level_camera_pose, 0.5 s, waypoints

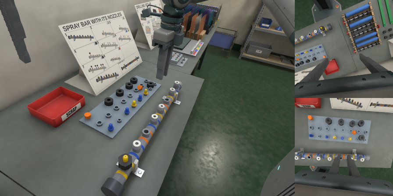R 86 309 547, 0 100 0, 53 0 85, 26. L -258 151 238, 0 100 0, -63 0 -78, 128. Base. Camera 470, 6 61 79, 99 -10 0
R522577387500600500553500585026 L436538310500600500437500422128 B500500500

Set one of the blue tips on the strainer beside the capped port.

R489584357500600500553500585026 L435538310
